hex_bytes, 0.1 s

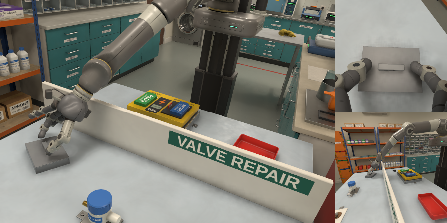R -330 530 707, -52 77 -37, -57 0 82, 71, tips 0 -48 176, 30 125 157, 0 46 178, -30 117 163. Base. Camera 1415, 5 48 88, 99 -11 0

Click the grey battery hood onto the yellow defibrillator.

7D780882E80080080095280081F8018008008008007DB800800800800800800800
